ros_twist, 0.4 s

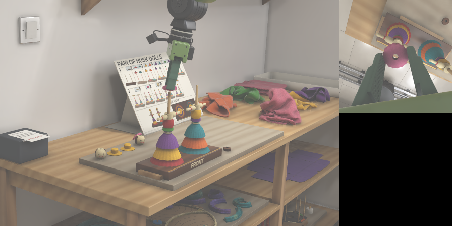R 1016 159 1068, 14 11 -98, 65 -76 0, 37. Camera 95 1469 1389, 56 -80 -24, -81 -58 3

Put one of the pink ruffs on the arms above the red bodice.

twist: {linear: {x: 0.001, y: 0.000, z: -0.039}, angular: {x: 0.00, y: 0.00, z: 0.00}}
gripper: {position: 0.032}
